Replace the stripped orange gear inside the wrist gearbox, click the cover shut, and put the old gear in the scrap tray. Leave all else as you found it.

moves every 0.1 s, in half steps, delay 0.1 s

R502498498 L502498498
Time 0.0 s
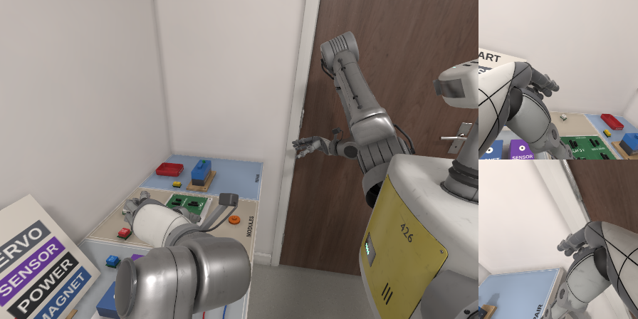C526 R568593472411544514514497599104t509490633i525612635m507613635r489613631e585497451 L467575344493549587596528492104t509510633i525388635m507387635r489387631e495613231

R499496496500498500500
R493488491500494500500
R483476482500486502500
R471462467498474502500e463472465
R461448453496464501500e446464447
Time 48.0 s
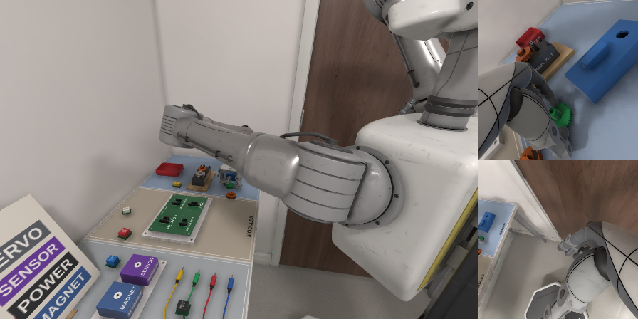C526 R641536422436567461507555583104t509490633i525612635m507613635r489613631e596461417 L495632456498600501592502460021t515477622i517425623m507453579r489456570e465544388

Lm500500497r500500497
Lm500500497r500500497
Lm500500497r500500497
L500500498m500500497r500499497
L500492498
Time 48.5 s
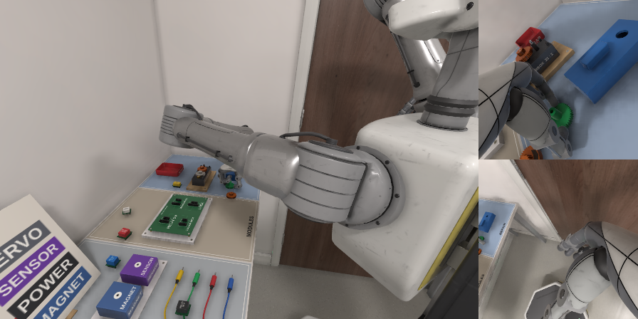C526 R641536422436567461507555583104t509490633i525612635m507613635r489613631e596461417 L495632456498600501592502460020t515476622i518426623m507453574r489456565e465544388

L500484498t500495499m500499497r500499498
L502476498
L502480498
hold
L500496498
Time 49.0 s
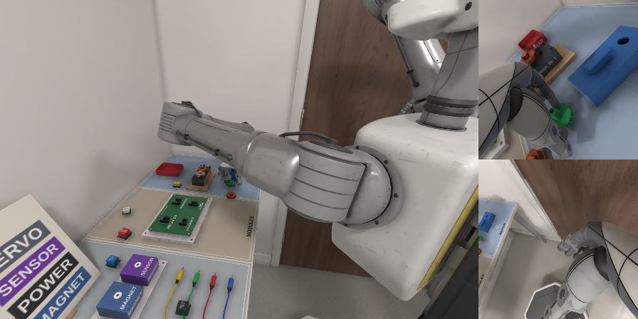C526 R641536422437567461507555583104t509490633i525612635m507613635r489613631e597461417 L495629456498600501592502460021t515476622i518426624m507452570r489455562e465542388

hold
hold
L500468498
L500438498
L494414501
L485414508
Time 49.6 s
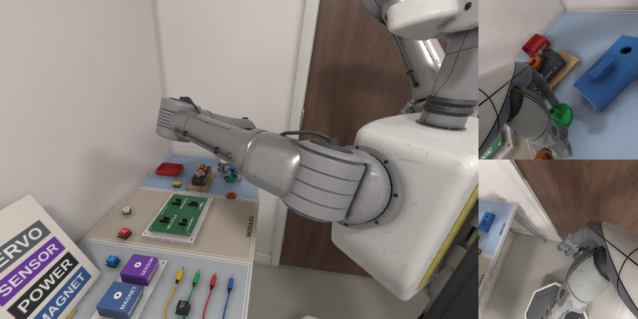C526 R641536423437567461507555583104t509490633i525612635m507613635r489613631e597461417 L495622456498600501592502460021t515476622i518426624m507452570r489455562e464538387

L457432524
L431458539
L416478548
L414486550
L416496548
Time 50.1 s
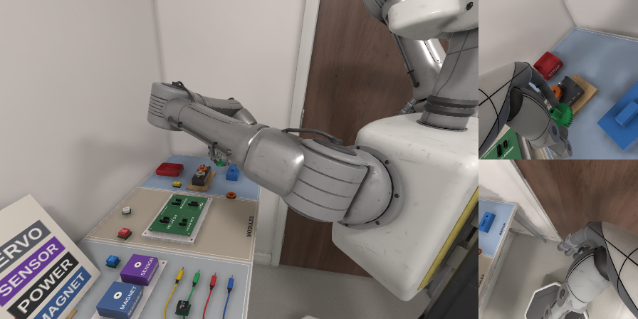C526 R641536422436567461507555583104t509490633i525612635m507613635r489613631e597461417 L482608463499600500592501460021t515476622i518426624m507452570r489455562e462530383

L419506545
L440524532
L466534519
L487524508
hold
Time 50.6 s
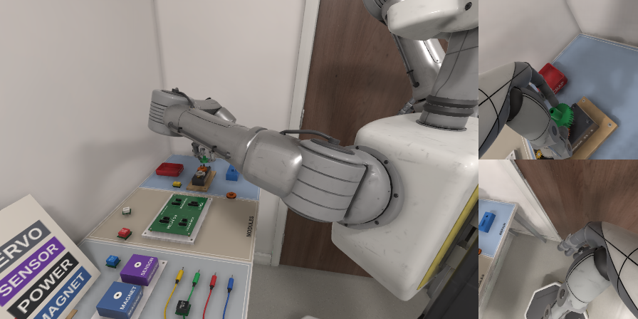C526 R641536422437567461507555583104t509490633i525612635m507613635r489613631e597461417 L465611474499600500592501460021t515476622i518426624m507452570r489455562e462534384

hold
hold
L502502498
hold
L502504500
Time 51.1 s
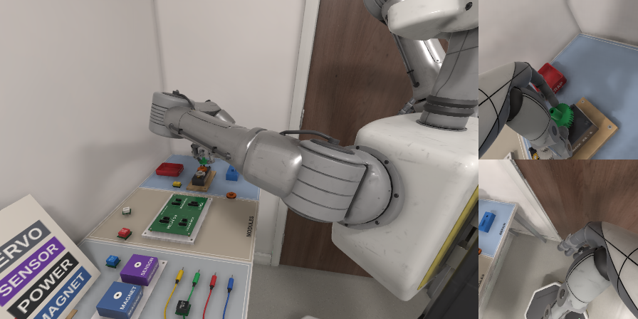C526 R641536422436567461507555583104t509490633i525612635m507613635r489613631e597461417 L464612474498600501592502460021t515476622i518426624m507452570r489455562e462535384

L502504498
L502506498
L502504498
L502506498
L500506498
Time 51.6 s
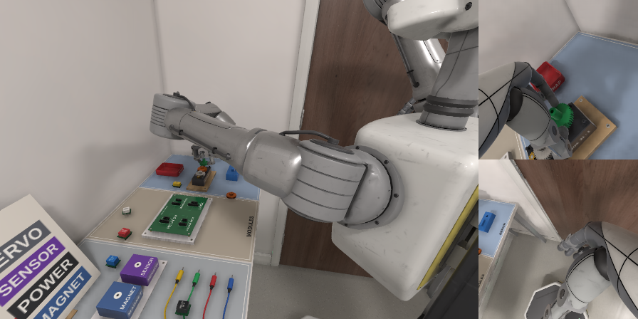C526 R641536422437567461507555583104t509490633i525612635m507613635r489613631e597461417 L464614474498600501592502460021t515476622i518426624m507452570r489455562e462536384

hold
hold
L502498498
hold
hold
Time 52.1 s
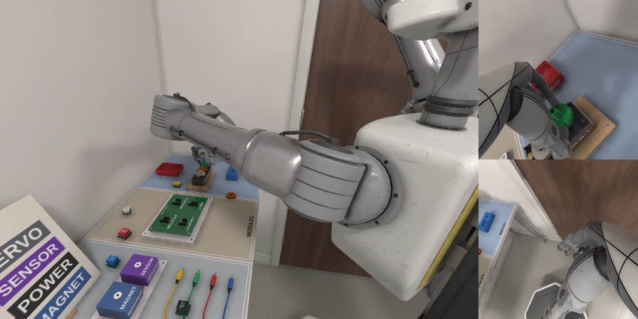C526 R641536422437567461507555583104t509490633i525612635m507613635r489613631e597461417 L464615474498600501592502460021t515476622i518426624m507452570r489455562e462537384

L502502498
L502504498
hold
hold
hold
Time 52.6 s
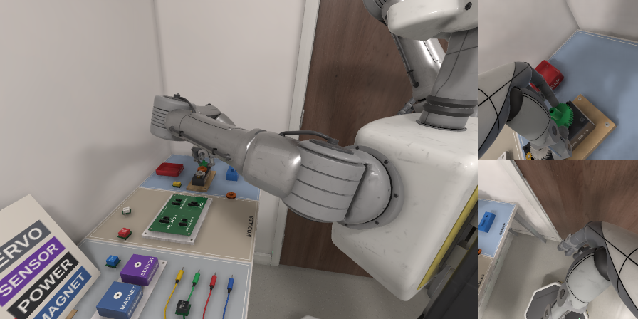C526 R641536422437567461507555583104t509490633i525612635m507613635r489613631e597461417 L464616474498600501592502460021t515476622i518426624m507452570r489455562e462537384

Lt500498500i500503499
Lt500501500i500501500
Li500499500
Lt500501500
Lt500501500i500499500
Lt500501500i500499500
Lt499505501i499495500m500500501
Lt499504500i499494500m500501505r500501504
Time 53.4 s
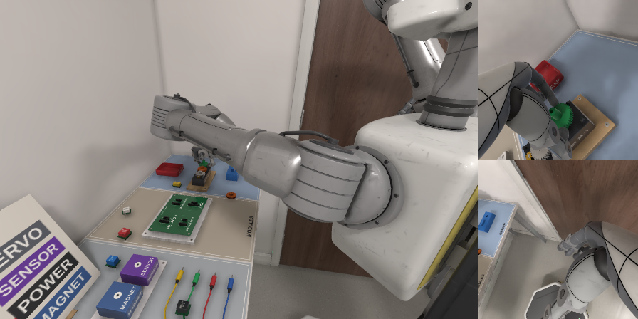C526 R641536422436567461507555583104t509490633i525612635m507613635r489613631e597461417 L464616474498600501592502460024t515478622i517423624m507452570r489455562e462537384

Lt499502500m500500506r500501506
Lm500500506r500501506
L500484498m500500505r500500505
L500458498m500501504r500500503
L502440498
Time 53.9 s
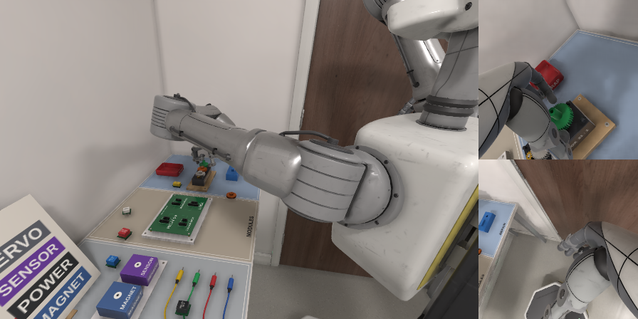C526 R641536422437567461507555583104t509490633i525612635m507613635r489613631e597461417 L464615474498600501592502460029t515481622i516418624m507453577r489456569e462537384

L502438498
L502456498m500500501
hold
hold
hold
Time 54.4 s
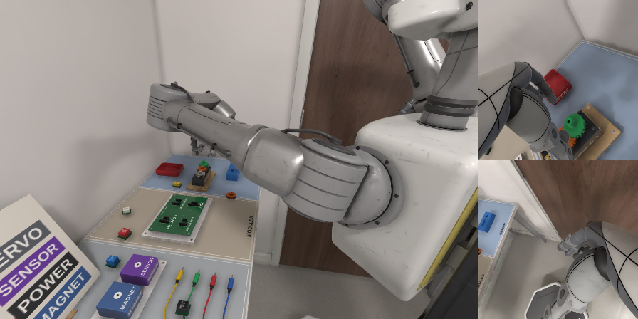C526 R641536422436567461507555583104t509490633i525612635m507613635r489613631e597461417 L464604474498600501592502460029t515481622i516418624m507453580r489456571e461530383

L502498498
L502496498
L502496498
hold
L502498498
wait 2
Lt500501501i500499501m500500501
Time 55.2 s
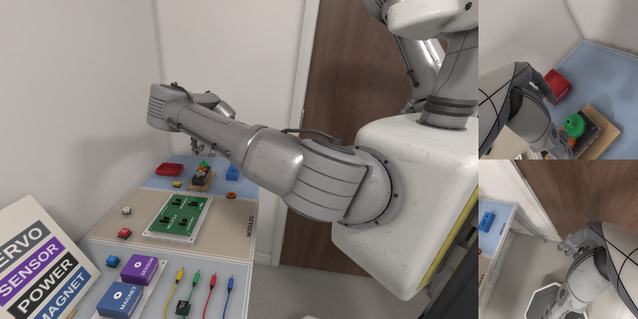C526 R641536422436567461507555583104t509490633i525612635m507613635r489613631e597461417 L464604474498600501592502460029t515481622i516418624m507453580r489456571e461530383

Lt499505506i501492507m499499512r500501506
Lt496515511i503481511m499490533r499500526
Lt495524510i506476509m499460549r498471554
Lt496521504i507484504m501444540r498441552
Li504495501m501454519r500441530
Lt499506498i503496499m501473502r501463506
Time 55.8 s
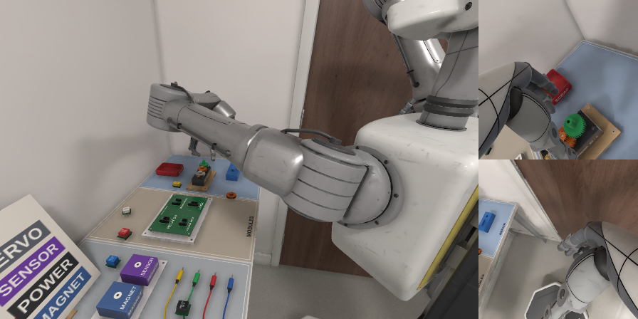C526 R641536422436567461507555583104t509490633i525612635m507613635r489613631e597461417 L464604474498600501592502460083t510504634i522391636m506417632r487430626e461530383

Lm500486499r501482498
Lt500502500r501490498
hold
Lr500498500
L516494500504498501500t501493501i500501500m500505500r500505500
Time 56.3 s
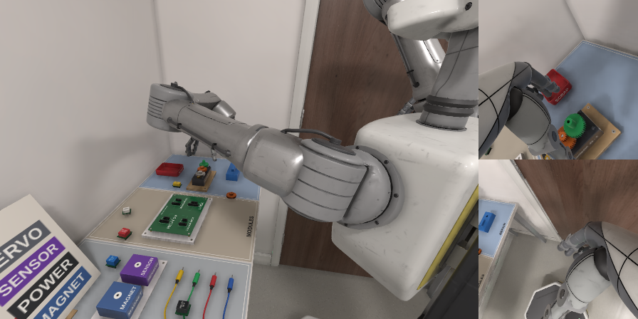C526 R641536422436567461507555583104t509490633i525612635m507613635r489613631e597461417 L464604474498600501592502460104t509510633i525390636m506388635r489387631e461530383

L541490505512494502500t502490501i500504500m500508501r500509500
L564488512521488503500t502488500i500507499m500511500r500511500
L581486515527486505500t501491500i500504498m500511500r500506500
L589492516529484504500t501497500i500503498m500505500r500505500
L593502518527484505500t500498500m500504500r500505500
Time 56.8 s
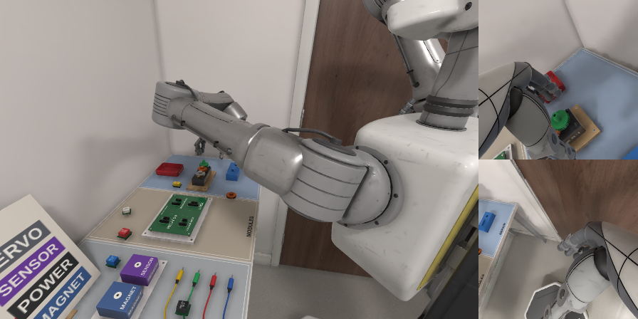C526 R641536422437567461507555583104t509490633i525612635m507613635r489613631e597461417 L476602477496599514594509467081t511497634i524399636m506399635r489398631e465529386

L589518518525486505500i500504500r500504500
L585530517525486505500t500495500i500503500m500501500
L566540509521488503500t500499500i500501500m500501500
L537546503514492502500t500499500i500501500
L514538500508496501500t500502500
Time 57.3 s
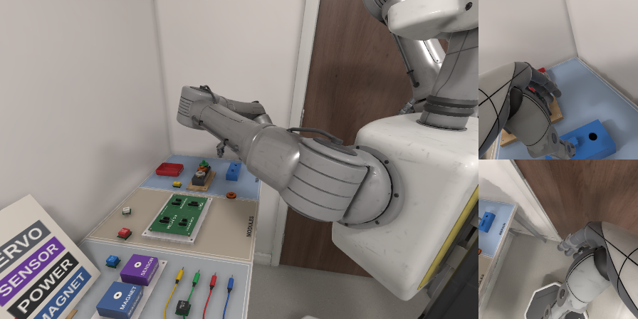C526 R641536423437567461507555583104t509490633i525612635m507613635r489613631e596461417 L498607482489593535597518483074t511493634i524402635m506403635r489403631e476534398

L504518497
Lt500501500
hold
hold
hold
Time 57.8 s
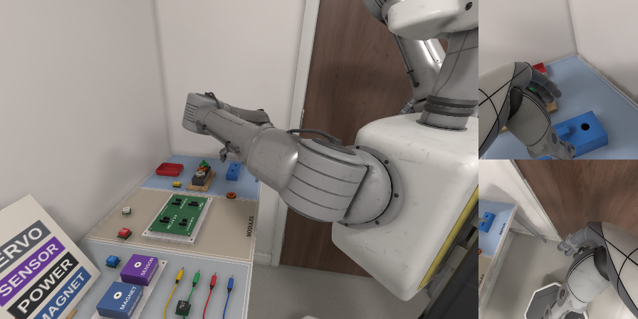C526 R641536422436567461507555583104t509490633i525612635m507613635r489613631e597461417 L499612483488592538597519485075t511495634i524403635m506403635r489403631e478538399

hold
L498498498
hold
L498498498
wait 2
L502520498t500499500i500501500m500501500r500501500
L502542498500502500500t500495500i500503500m500502500
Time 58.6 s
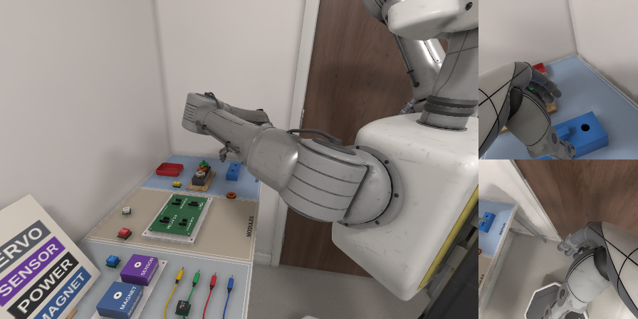C526 R641536422436567461507555583104t509490633i525612635m507613635r489613631e597461417 L499612483488592538597519485075t511495634i524403635m506403635r489403631e478538399

L502554500t500499500i500501500m500501500
L498548500i500501500m500501500r500502500
L499542496t500498500i500504500m500504500r500505500
L501530496t501493500i500508500m500508500r500508500
L500516498t502490500i500510500m500510500r500510500
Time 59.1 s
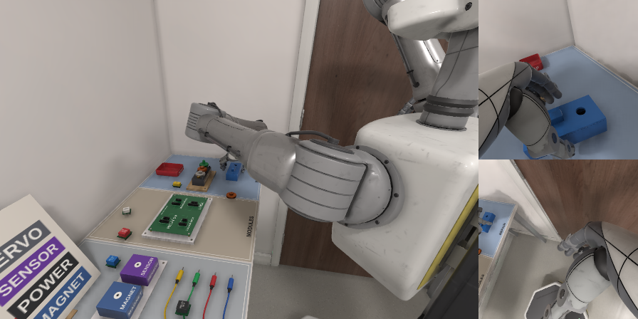C526 R641536423437567461507555583104t509490633i525612635m507613635r489613631e597461417 L499624483488592538597519484070t512493634i524406635m506406635r489406631e480545401

Lt502489500i500511500m500511500r500511500
Lt502490500i500511500m500511500r500511500
Lt500502500i500499500m500501500r500505500
Lt501490499i500504499m500500499r500501500
Lt502477496i499509498m500503498r500502500
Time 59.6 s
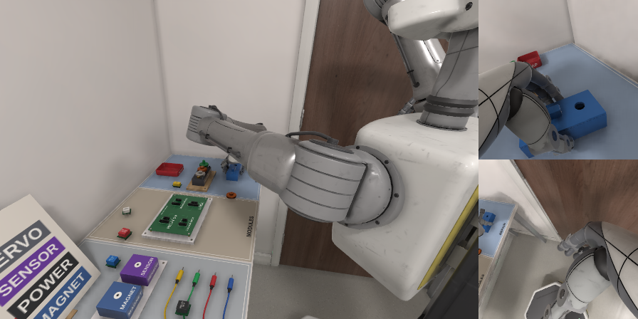C526 R641536422436567461507555583104t509490633i525612635m507613635r489613631e597461417 L499626483488592538597519484053t513486634i525416636m506418636r489419631e480547401

Lt503469493i499515497m500507498
Lt502471494r500504499
Lt502470493i499518497m500510498
Lt502471493
Lt502470493
Lt502470493m500509498
L499494496t502470493
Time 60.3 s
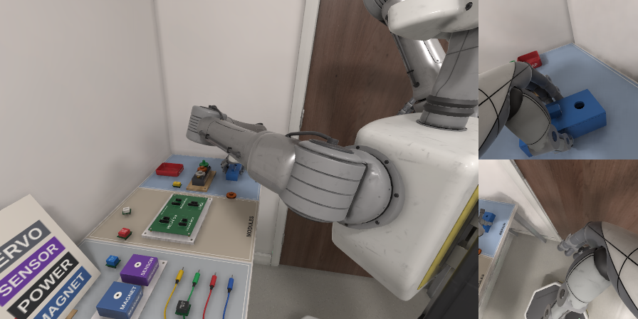C526 R641536422436567461507555583104t509490633i525612635m507613635r489613631e597461417 L499626483488592538597519484049t513483634i525417635m506418635r489418631e480547401

L499470496t502470493
L500440498t502470493
L500414498t502470493
L499402496t502470493
L485406490t502470493
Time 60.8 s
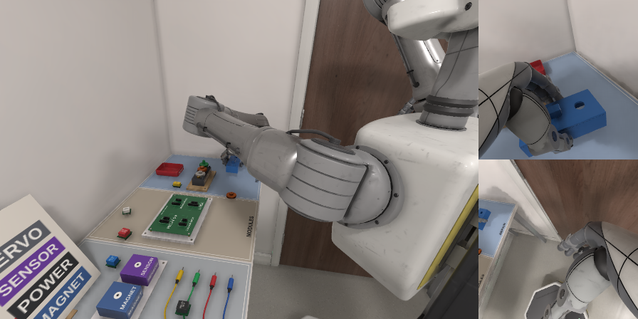C526 R641536423436567461507555583104t509490633i525612635m507613635r489613631e597461417 L499613483488592538597519484049t513483634i525417635m506418635r489418631e479540400

L467422482t502470493
L439448470t502470493
L418470460t502470493
L409488454500500498500t502470493
L409494452500498498500t502470493
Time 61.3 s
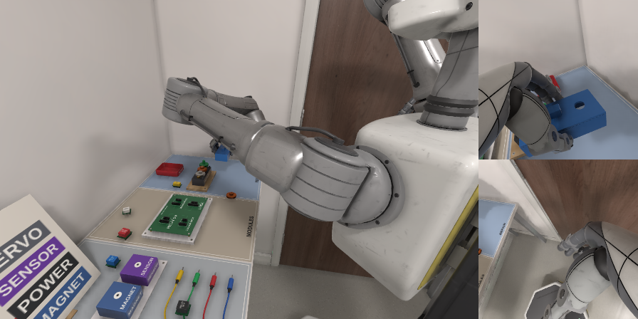C526 R641536423436567461507555583104t509490633i525612635m507613635r489613631e597461417 L485599476488592538597519484049t513483634i525418635m506418635r489418631e469528390

L411500453t502470493
L416506457t502470493
L435516466498500498500t502470493
L457522478t502470493
L480516488500498500500t502470493
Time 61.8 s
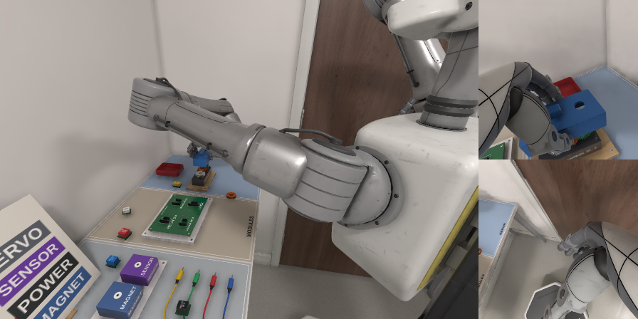C526 R641536422436567461507555583104t509490633i525612635m507613635r489613631e597461417 L465601466490592537597517484049t513483634i525418635m506418635r489418631e455527374

Lt502470493
Lt502470493
Lt502470493
Lt502470493
Lt502470493
Lt502470493
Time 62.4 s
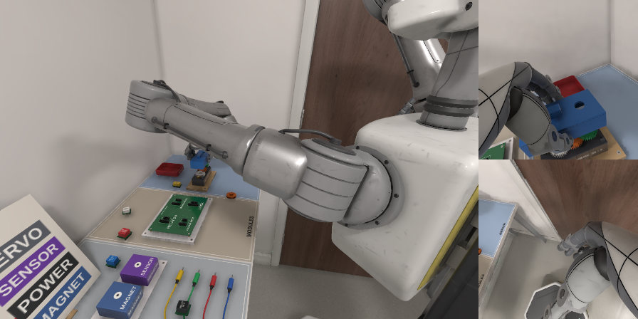C526 R641536422437567461507555583104t509490633i525612635m507613635r489613631e597461417 L463603465489592537597517485049t513483634i525418635m506418635r489418631e454528373

Lt502470493
Lt502470493
Lt502470493
Lt502470493
Lt502470493
L502508500t502470493
L502526500500502498500t502470493
L502536500t502470493
L502536500t502470493
L502532498t502470493m500508499
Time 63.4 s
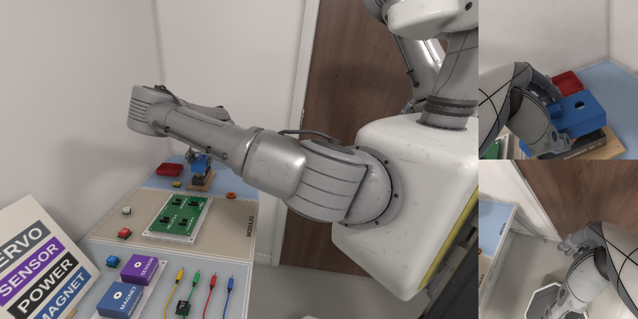C526 R641536422437567461507555583104t509490633i525612635m507613635r489613631e597461417 L463608466491592537597516484049t513483634i525417635m506418635r489418631e454531373

L502526498t502470493
L500514498t502470493
L500506498t502470493
Lt502470493
Lt502470493
